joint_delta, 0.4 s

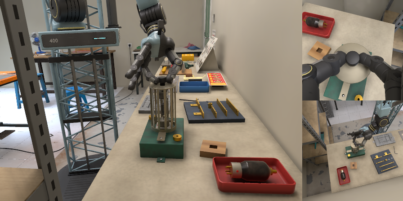R joints -34 39 17 128 63 -49 66, 589 369 224, 74 -2 -67, -2 -100 1, 18, tips 0 -22 175, 30 101 174, 0 20 177, -30 97 176. Torso joints 661. Base. Camera 1281 264 380, -95 9 -31, 11 99 -5

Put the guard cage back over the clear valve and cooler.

R500505500499497498504485t500526488i500506496m500459478r500500500 B500500500
